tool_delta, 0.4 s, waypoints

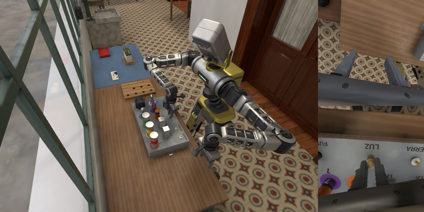R 62 922 897, 0 100 0, 58 0 -82, 16. L 206 813 480, 0 100 0, -33 0 95, 60. Base. Camera 1020, -1 69 73, 100 2 0

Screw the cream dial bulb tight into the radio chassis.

R500500500500500608497 L500500500 B500500500
